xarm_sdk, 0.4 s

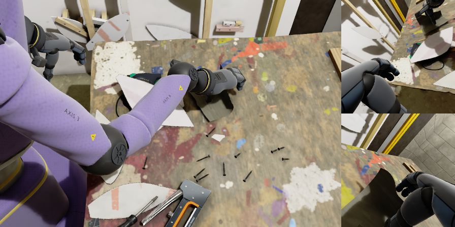R 614 -361 36, 20 -9 -98, 88 -42 22, 72, tips 17 -4 106, 26 83 106, 7 83 106. L 342 -62 154, -13 0 -99, -99 0 13, 83, tips 17 11 104, 26 -92 107, 7 -92 107. Camera 57 -660 881, 41 36 -84, 65 -76 -1
right.set_servo_cartesian([613.9, -361.5, 35.9, 167.5, -0.3, 64.3])
right.set_gripper_position(736)
right.move_thumb(16.7, -4.4, 106.0)
right.move_index(26.3, 82.7, 106.2)
right.move_middle(7.2, 82.7, 106.2)
left.set_servo_cartesian([342.1, -62.0, 153.6, 172.5, 0.1, -90.0])
left.set_gripper_position(850)
left.move_thumb(16.7, 10.8, 104.2)
left.move_index(26.3, -91.8, 106.6)
left.move_middle(7.2, -91.8, 106.6)

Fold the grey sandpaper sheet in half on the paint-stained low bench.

right.set_servo_cartesian([597.2, -351.2, 37.2, 167.6, -0.3, 61.7])
right.set_gripper_position(750)
right.move_thumb(16.9, -3.7, 105.0)
right.move_index(26.3, 84.7, 106.2)
right.move_middle(7.2, 84.7, 106.2)
left.set_servo_cartesian([342.1, -62.0, 153.4, 172.5, 0.1, -90.0])
